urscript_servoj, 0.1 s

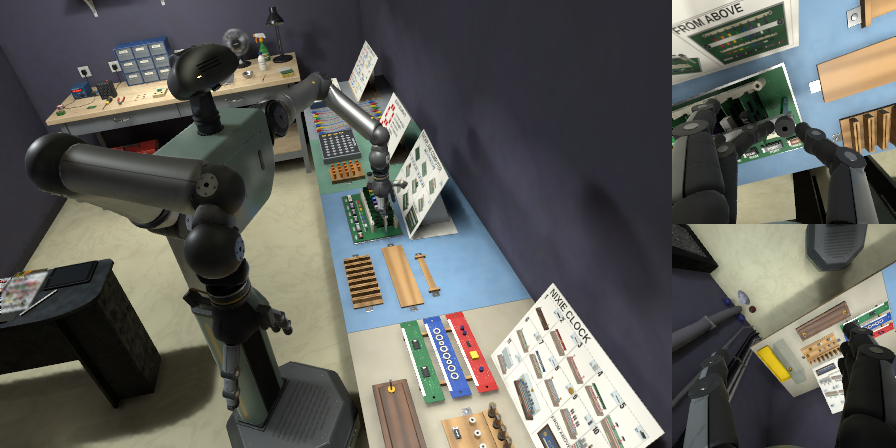R joints -7 139 1 93 -77 48 13, 429 -523 585, 0 0 -100, 0 100 0, 126, tips 0 -75 145, 23 74 147, 0 74 147, -23 74 147. L joints 16 89 -52 105 -54 -10 -164, 326 523 128, 1 0 -100, 7 -100 0, 23, tips 0 22 145, 23 -78 145, 0 -19 146, -23 -79 145. Torso joints 934. Base. Camera 789 -895 1188, -35 73 -59, 93 34 -13
servoj([-0.1162, 2.4329, 0.0210, 1.6281, -1.3499, 0.8448, 0.2204]) # right
rq_move(0) # right
set_thumb([0.000, -0.075, 0.145]) # right
set_index([0.023, 0.074, 0.147]) # right
set_middle([0.000, 0.074, 0.147]) # right
set_ring([-0.023, 0.074, 0.147]) # right
servoj([0.2838, 1.5466, -0.9141, 1.8284, -0.9493, -0.1770, -2.8568]) # left
rq_move(209) # left
set_thumb([0.000, 0.022, 0.145]) # left
set_index([0.023, -0.078, 0.145]) # left
set_middle([0.000, -0.019, 0.146]) # left
set_ring([-0.023, -0.079, 0.145]) # left
set_torso([0.934])
set_base([0.000, 0.000, 0.0000])

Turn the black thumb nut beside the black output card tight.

servoj([0.2799, 1.5447, -0.9072, 1.8273, -0.9546, -0.1796, -2.5773]) # left
rq_move(200) # left
set_thumb([0.000, 0.024, 0.145]) # left
set_middle([0.000, -0.021, 0.146]) # left
set_base([0.000, 0.000, 0.0004])
